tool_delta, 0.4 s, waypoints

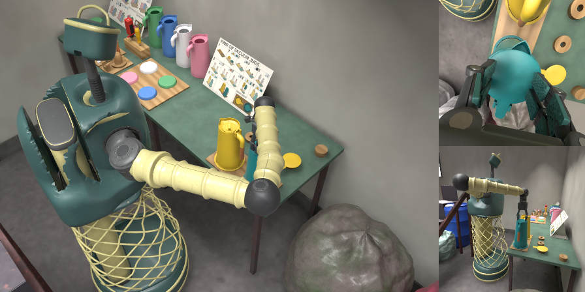R 161 1379 1227, 0 100 1, 74 -1 67, 60. Base. Camera 1665, -1 75 66, 100 1 0

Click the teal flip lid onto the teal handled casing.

R500500506 B500500500
